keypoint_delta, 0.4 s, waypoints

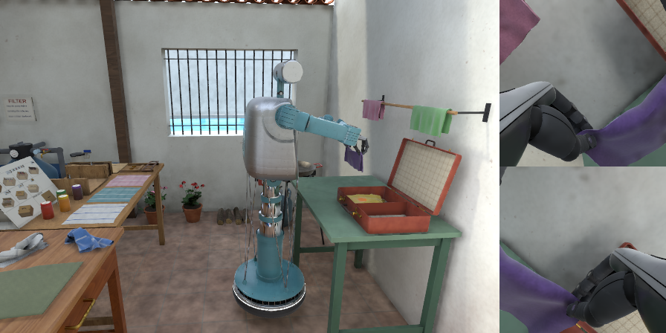R 669 399 1715, 27 96 2, 96 -27 9, 2, tips 16 34 125, 21 51 125, 5 52 126. L 652 399 1906, 27 96 2, -96 27 -8, 1, tips 14 -38 123, 18 -54 125, 4 -54 125. Base. Camera 682, 0 27 96, 100 0 0

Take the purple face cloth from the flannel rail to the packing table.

R517596505481503499473509498t503531487i499483492m500490495 L517597505481502499473508498t504475489i501518492m501507497 B500500500
